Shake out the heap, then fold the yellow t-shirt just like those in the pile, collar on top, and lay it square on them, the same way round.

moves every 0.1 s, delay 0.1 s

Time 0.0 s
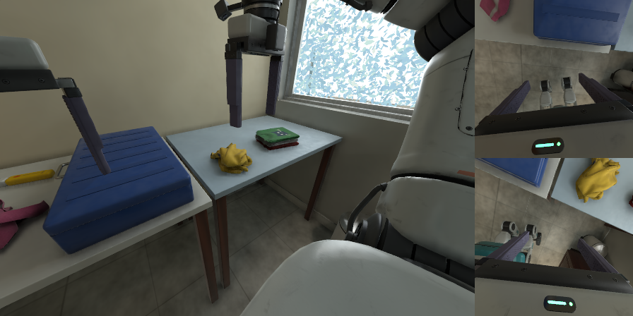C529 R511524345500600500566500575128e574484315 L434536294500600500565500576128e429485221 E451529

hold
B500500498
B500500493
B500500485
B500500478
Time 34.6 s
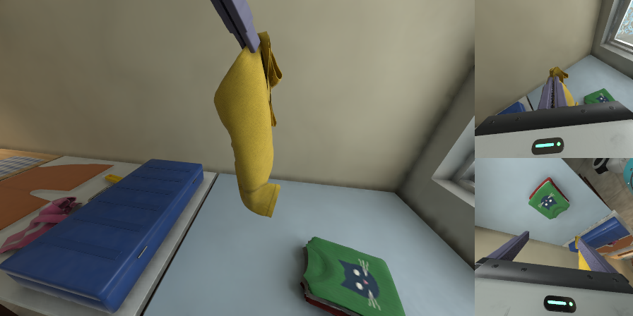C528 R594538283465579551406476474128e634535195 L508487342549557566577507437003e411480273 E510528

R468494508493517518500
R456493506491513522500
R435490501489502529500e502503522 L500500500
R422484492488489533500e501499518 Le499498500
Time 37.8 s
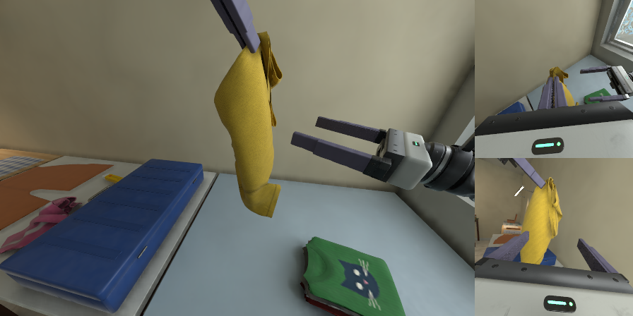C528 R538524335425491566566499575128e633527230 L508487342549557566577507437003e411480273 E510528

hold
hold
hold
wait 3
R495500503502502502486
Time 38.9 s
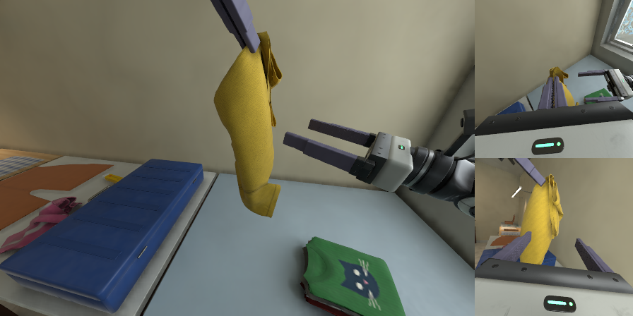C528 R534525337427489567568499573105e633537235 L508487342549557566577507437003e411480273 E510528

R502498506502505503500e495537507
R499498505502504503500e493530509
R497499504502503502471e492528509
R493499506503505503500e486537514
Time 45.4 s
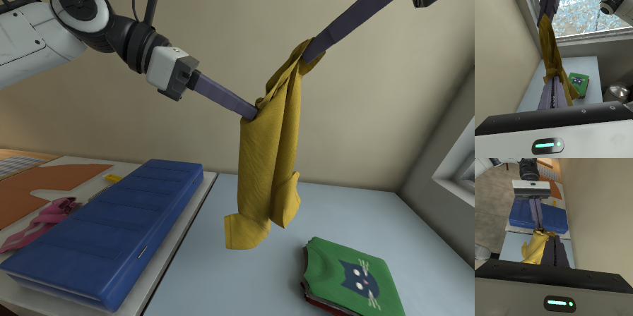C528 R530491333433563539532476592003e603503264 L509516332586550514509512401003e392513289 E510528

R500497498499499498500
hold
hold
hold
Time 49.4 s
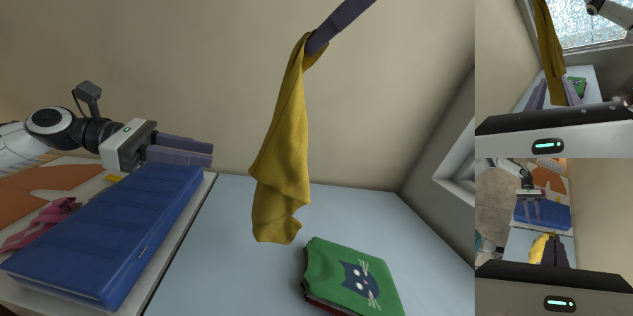C528 R530489332435567536528477593003e599500265 L487537328596526512509510401039e370536269 E510528

hold
hold
hold
hold
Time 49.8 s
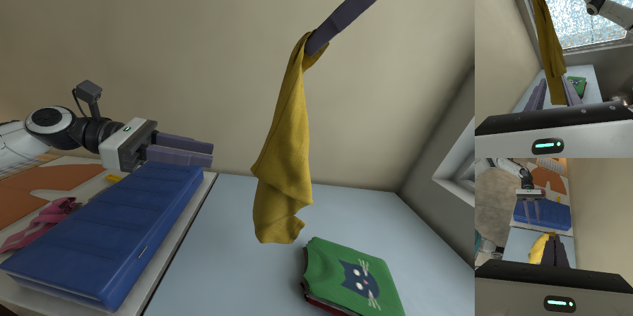C528 R530489332435567536528477593003e599500265 L487537328596526512509510401039e370536269 E510528

hold
hold
hold
hold
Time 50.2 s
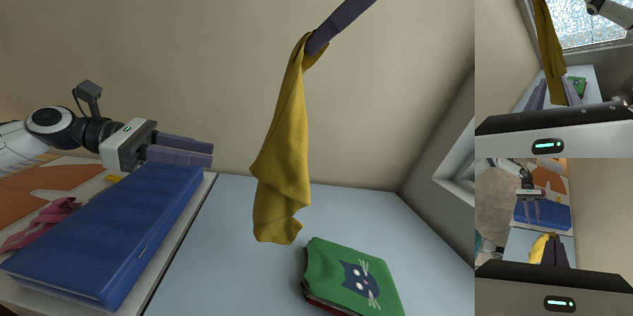C528 R530489332435567536528477593003e599500265 L487537328596526512509510401039e370536269 E510528

hold
hold
hold
hold
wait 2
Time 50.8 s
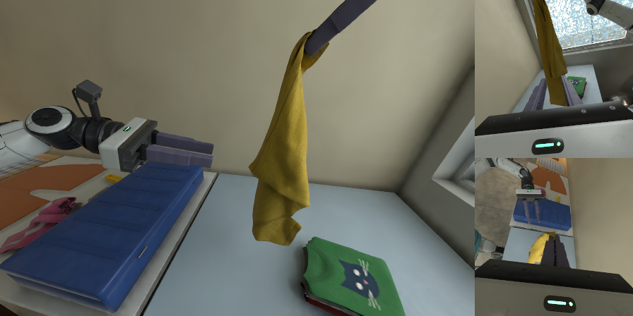C528 R530489332435567536528477593003e599500265 L487537328596526512509510401039e370536269 E510528

hold
hold
hold
hold
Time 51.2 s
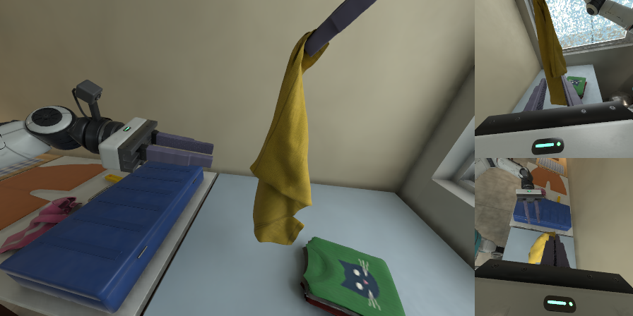C528 R530489332435567536528477593003e599500265 L487537328596526512509510401039e370536269 E510528

hold
hold
hold
hold
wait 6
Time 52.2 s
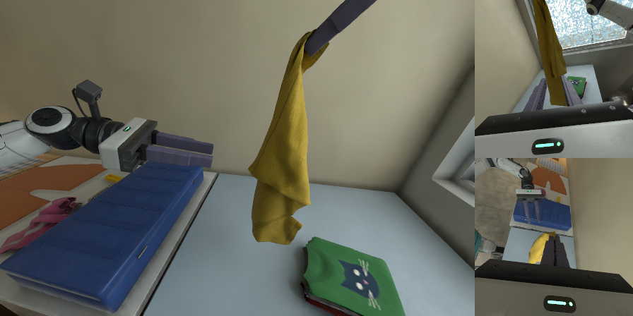C528 R530489332435567536528477593003e599500265 L487537328596526512509510401039e370536269 E510528

hold
hold
hold
hold
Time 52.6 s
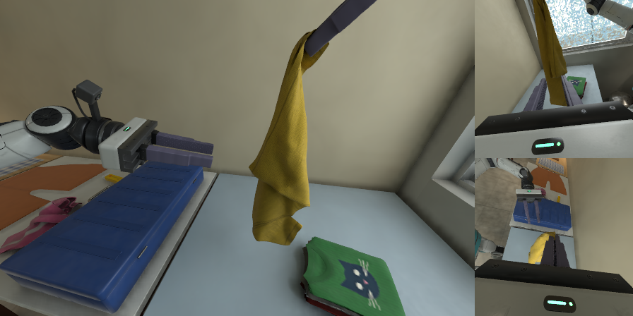C528 R530489332435567536528477593003e599500265 L487537328596526512509510401039e370536269 E510528

hold
hold
L503502504498503500500
L506504509497507499500
L510507513496510499500
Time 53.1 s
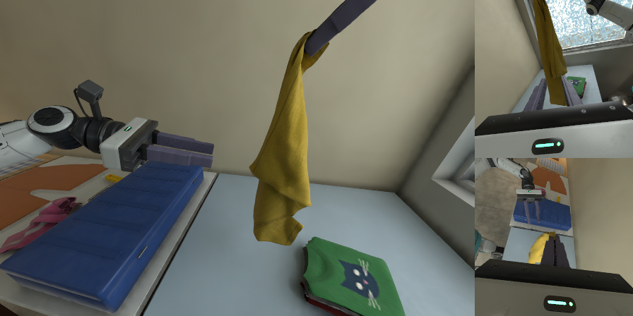C528 R530489332435567536528477593003e599500265 L488537329596526510507509401039e371536271 E510528

L512508515494512499503e522506535
L513508514494513499500e526509536
L513508512494513499500e528511534
L513507510494513499500e531512533
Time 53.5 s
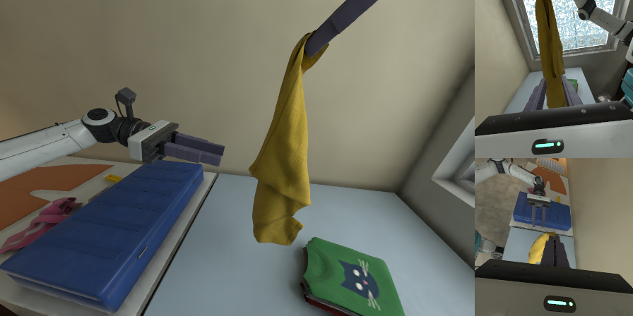C528 R530489332435567536529477593003e599500265 L493541335596524490490501401039e380538285 E510528

Re500500500 L513506508493513499500e534513531
L512505506493513499500e535512528
L512505505494513499500e537511525
L512505502494513499500e539511523
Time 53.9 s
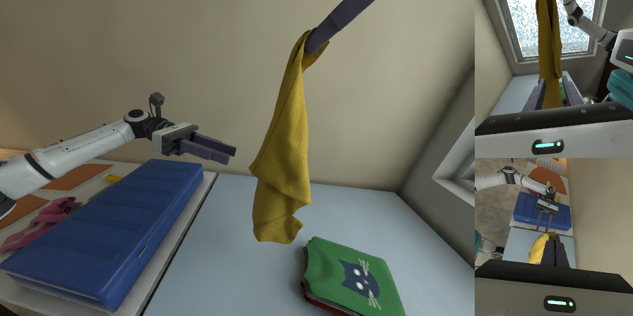C528 R530489332435567536528477593003e599500265 L498543339592521468469491405042e396543299 E510528

L511504500494513499500e541512520
L510504498494511499500e537511516
L511503497495509499500e531507511
L511502496498505500500e520507506
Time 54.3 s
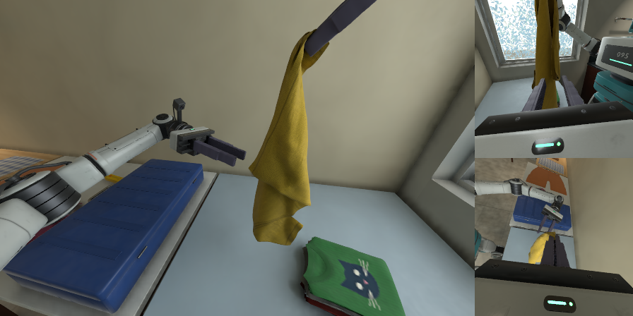C528 R530489332435567536529477593003e599500265 L503545339584515449451484414042e413549307 E510528

L512502495
L512503494500500500500
L512502493e504511500
L512502491e504515499
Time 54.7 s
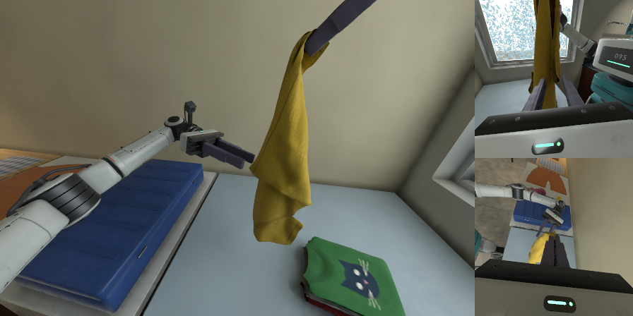C528 R530489332435567536528477593003e599500265 L508546337582514444447482417042e419551309 E510528

L512502490e503514499
L510501491e501511498
L507501493e500508498
L503500496
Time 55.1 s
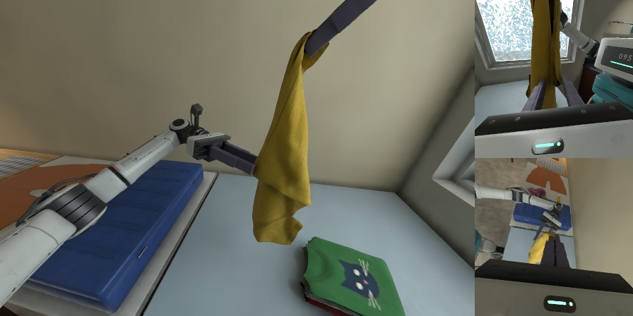C528 R530489332435567536528477593003e599500265 L513547333582514444447482417042e420557308 E510528

hold
hold
hold
hold
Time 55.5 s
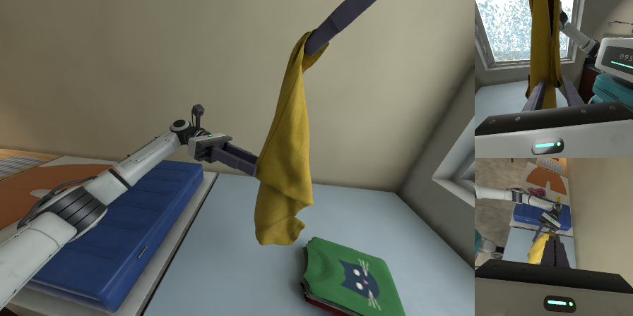C528 R530489332435567536528477593003e599500265 L514547332582514444447482417042e420558308 E510528

hold
hold
hold
hold
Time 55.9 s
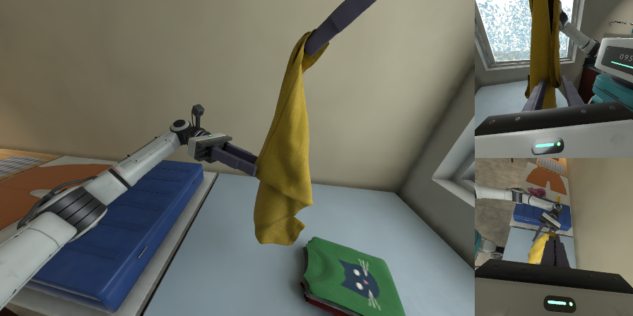C528 R530489332435567536528477593003e599500265 L514547332582514444447482417042e420558308 E510528

hold
hold
hold
hold
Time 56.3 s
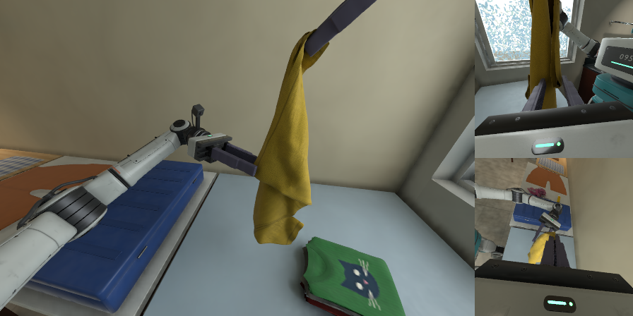C528 R530489332435567536528477593003e599500265 L514547332582514444447482417042e420558308 E510528

hold
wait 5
L502500498500500500485
L504500497500500500460
L503500498500500500460
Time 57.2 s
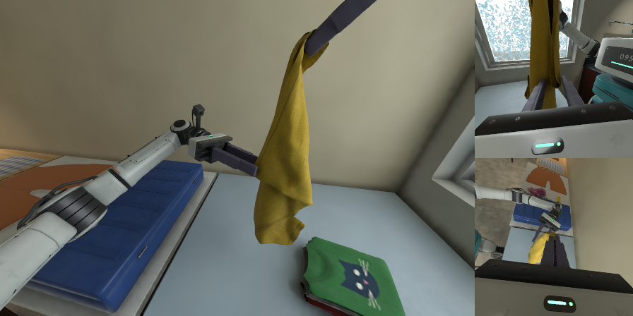C528 R530489332435567536528477593003e599500265 L515547331582514444447482417042e420558308 E510528

L501500500500500500460
L500500500500500500490
L500500500500500500492
L500500500500500500495
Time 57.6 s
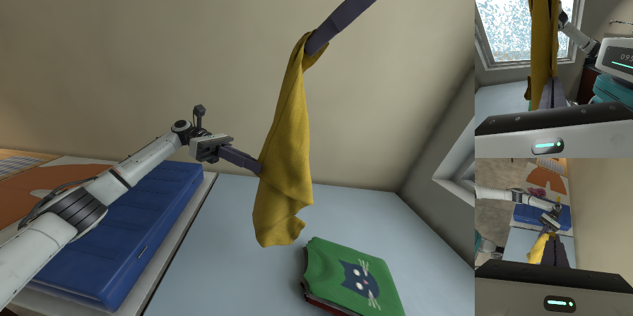C528 R530489332435567536528477593003e599500265 L515547331582514444447482417003e420558308 E510528

hold
hold
hold
hold
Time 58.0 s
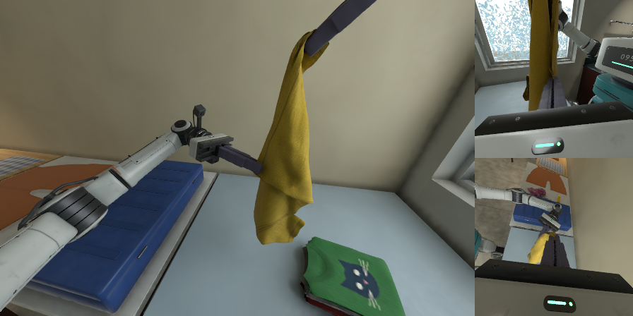C528 R530489332435567536528477593003e599500265 L515547331582514444447482417003e420558308 E510528

hold
hold
hold
hold
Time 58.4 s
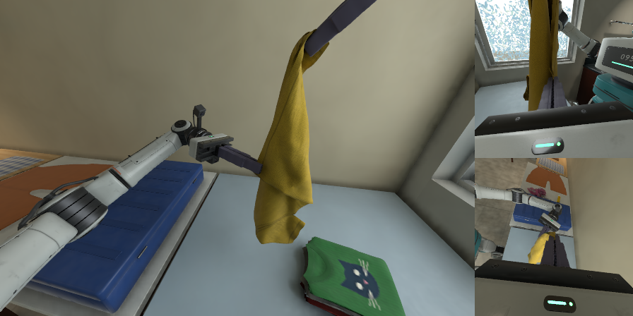C528 R530489332435567536528477593003e599500265 L515547331582514444447482417003e420558308 E510528

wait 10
R500502499500500499500 L497497500502499502500
R501504498501500498500 L493494500505498504500
R501506496501500496500 L488490500508496507500
R501507496501500495500 L486487499510495508500
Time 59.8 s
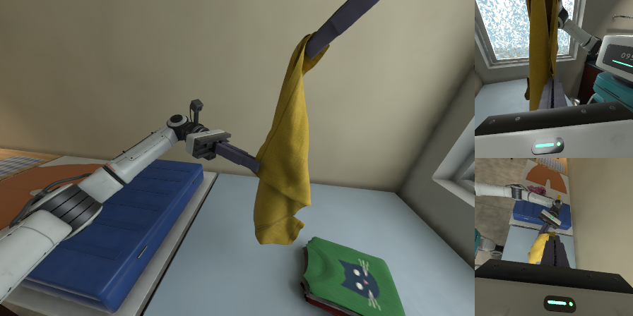C528 R530490332437568537528476593003e600500265 L513545331582520447450484415003e418557308 E510528

R501508496501501495500 L484485500511495509500
R502508496501501495500 L484486501510495509500
R502508495501500495500 L485486500510494509500
R502508495501500495500e503497495 L485486500511494509500
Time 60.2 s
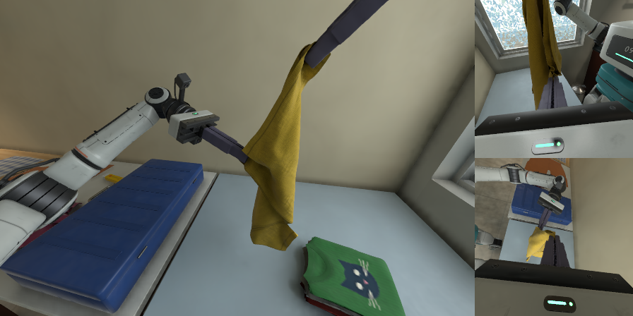C528 R530494330443572539527472592003e601500264 L506539331582539459459492409003e410548307 E510528

R502508496501500494500 L484485501511495509500
R501508495501500494500 L484485501511495509500
R501509496501501495500 L483486501511495509500
R502508496501501495500 L483486501511495509500e489477492
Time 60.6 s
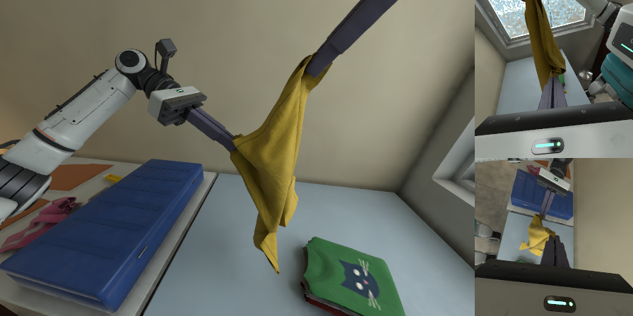C528 R531498328449576540525469592003e602499262 L499532331578556474467503406003e405539304 E510528

R502508495501500495500 L483484501510494509500
R501508495501500495500 L483484501510494509500
R501508496501500495500 L483485502511495509500
R501508496502500495500 L483485501511495509500
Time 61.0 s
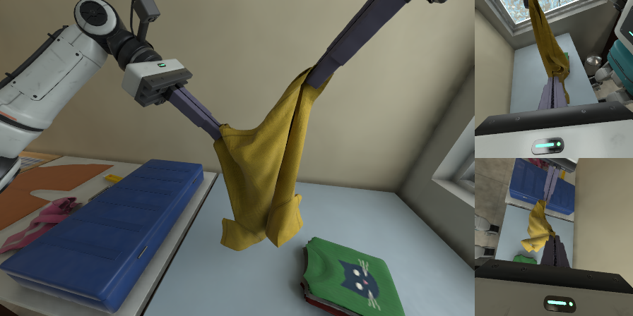C528 R532502326456579542523465591003e603499261 L491526332571570491474514404003e401529301 E510528

R502508496502501495500 L483484501511495509500
R502507496501501495500 L483483501511494510500
R501507496501500495500 L483484502511494510500
R501508495501500494500 L483484502511495509500
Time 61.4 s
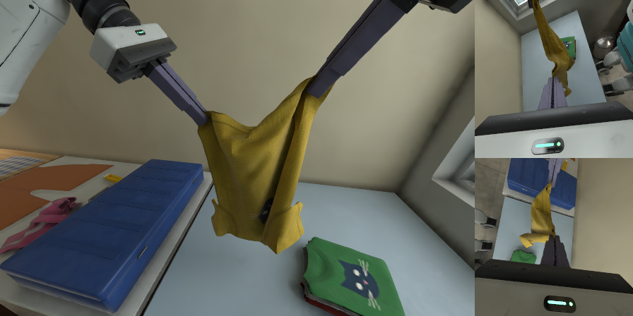C528 R532505324462582544521461590003e604499260 L484518333560579510479527406003e400521298 E510528

R502508495501500494500 L482483501511495509500
R502507496501500495500 L482483501510495509500
R502506497501501496500 L486486501508496507500
R501505498 L491491501506497505500
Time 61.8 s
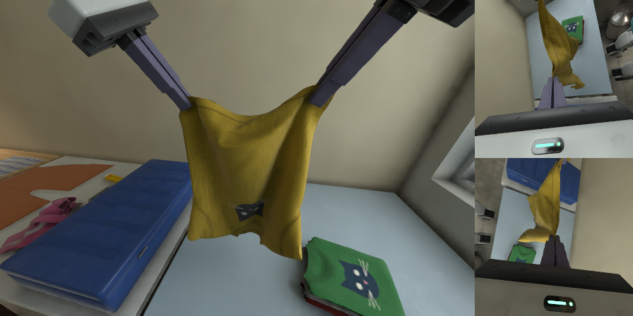C528 R533508322469584545518458589003e604498260 L476511333548584526482539410003e400513295 E510528

R500503499500500499500 L495496501504498503500
hold
L500500500
hold
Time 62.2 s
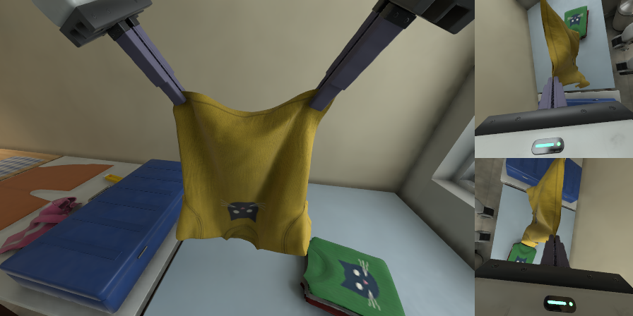C528 R533509322471584546518458589003e604498260 L474510333544584532482543411003e400511294 E510528

hold
hold
hold
hold
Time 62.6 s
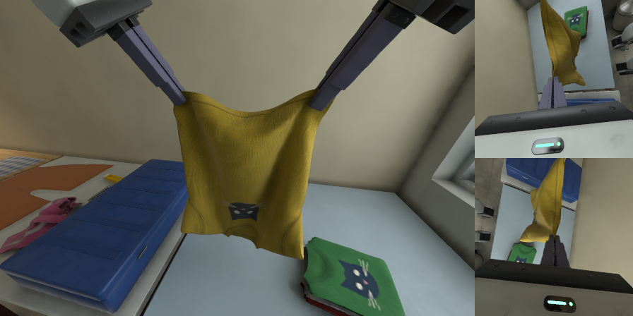C528 R533509322471584546518458589003e604498260 L474510333544584531482543411003e400511294 E510528

hold
hold
hold
hold
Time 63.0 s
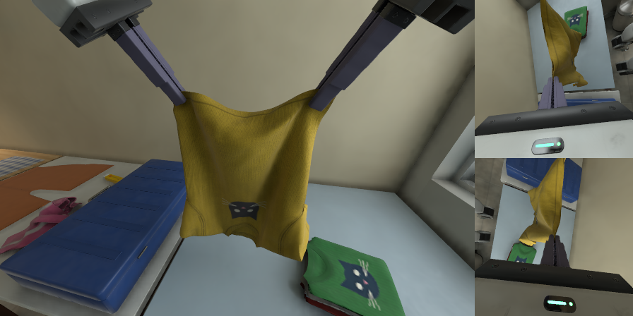C528 R533509322471584546518458589003e604498260 L474510333544584531482542411003e400511294 E510528

hold
hold
hold
hold
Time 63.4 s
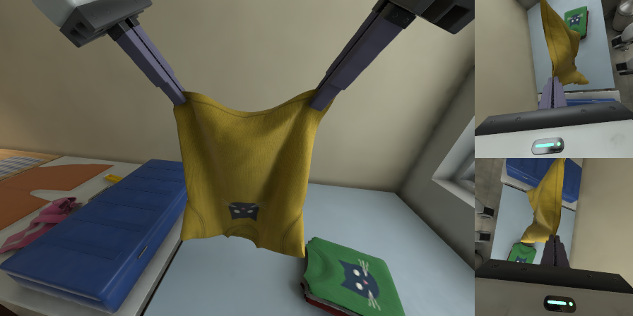C528 R533509322471584546518458589003e604498260 L474510333544584531482542411003e400511294 E510528

hold
hold
hold
hold
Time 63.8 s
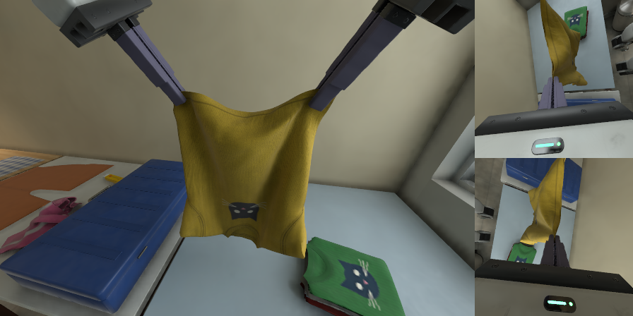C528 R533509322471584546518458589003e604498260 L474510333544584531482542411003e400511294 E510528

hold
hold
hold
hold
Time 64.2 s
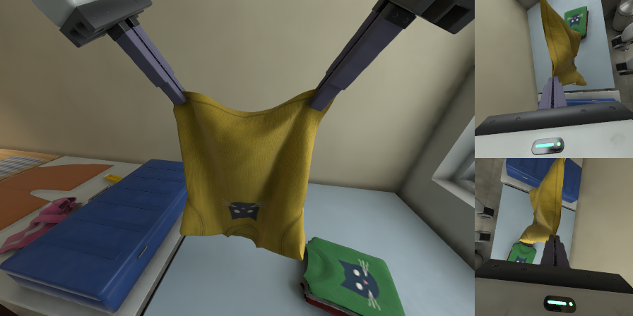C528 R533509322471584546518458589003e604498260 L474510333544584531482542411003e400511294 E510528

hold
hold
hold
hold
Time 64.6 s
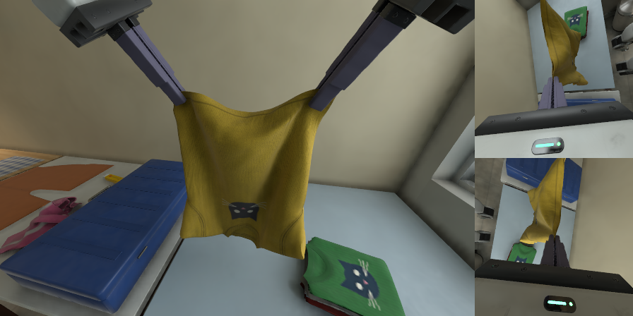C528 R533509322471584546518458589003e604498260 L474510333544584531482542411003e400511294 E510528

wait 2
R501499501501500499500 L500499501501500500500
R502499502502500498500 L499499503502499500500
R504498504504501497500 L498498505504499501500
R505498505505502497500 L497498506506499502500
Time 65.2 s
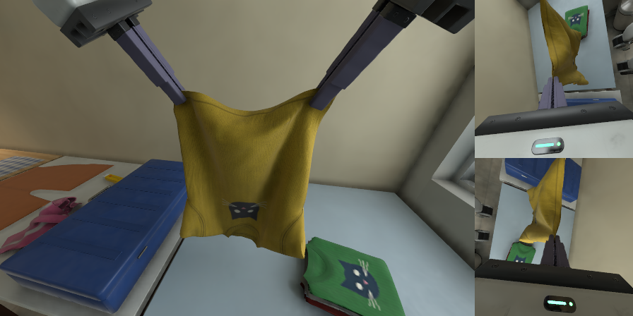C528 R534509322472584547517457588003e604498259 L474509334544584533483544412003e400511294 E510528

R505498505505502497500 L497498506506498502500
R505497505504501496500 L497498507506498501500
R504498504504501497500 L498498506505499501500
R502499502503501498500e501497495 L498499504
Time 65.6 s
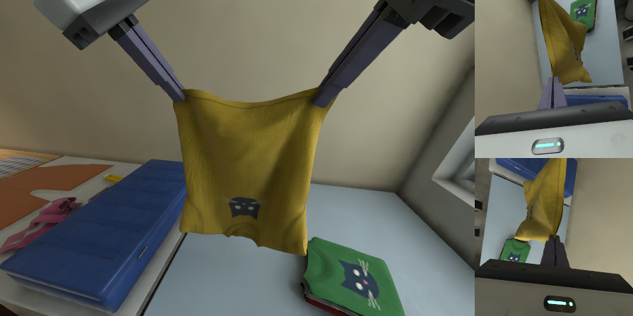C528 R536508324477582553517450585003e604497259 L473508337541581541483551416003e399511293 E510528

R502499501 L499499502501500500500e498498497
L500500500501500500500
hold
L500500500
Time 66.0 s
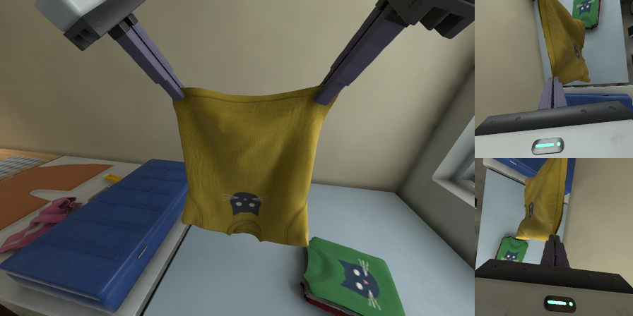C528 R537508325479581555517447583003e604496257 L472508338540581543483553417003e398510292 E510528

hold
hold
R502446511516500497500 L502446511515500497500
R503401520528500494500e478468485 L504401520528500495500e519463490
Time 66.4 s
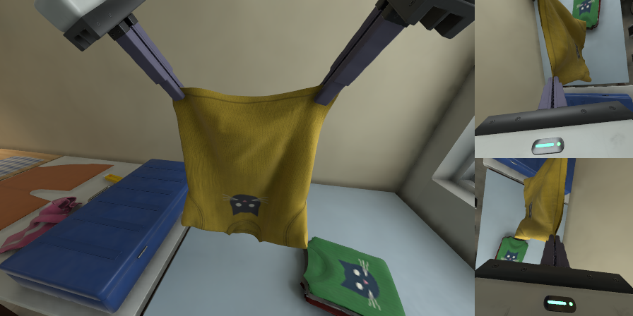C528 R537508325479581555517447583003e604496257 L472508338540581543483553417003e398510292 E510528

R502426509521500495500 L502425509521499496500
R500482501507500499500 L500482501507499498500
R499552495487500503500 L499551495487500502500
R498595486473500505500e521530514 L497595486474500505500e483534510
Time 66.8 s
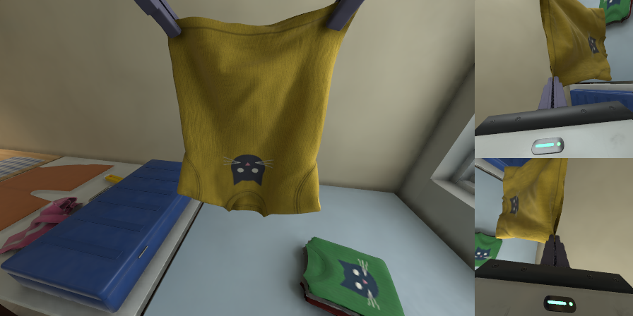C528 R537481330483565575513427567003e598488254 L473481343544565562487573433003e403500290 E510528

R498569488480500504500 L497570488480500504500e487524505
R499514495495500501500 L498515495494500501500
R501447507514500497500 L502447507513500498500
R503405517526500495500e478469486 L504406517526500495500
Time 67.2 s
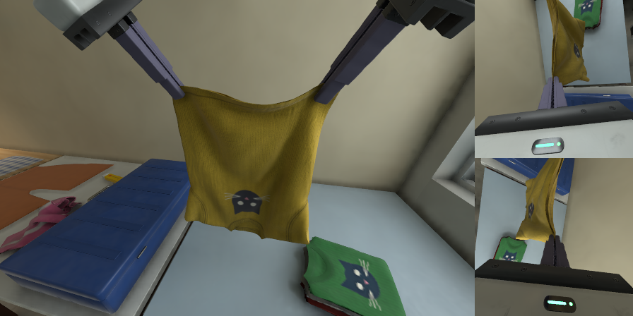C528 R537506325480580557517446582003e604496257 L472507338541580545484554418003e398509292 E510528

R503430511519500496500 L502429511520500496500
R500483502506500499500 L500483503507500499500
R498551494488500503500 L499551494488500502500e488519505
R498594486474500505500 L497594485474500505500e481533509
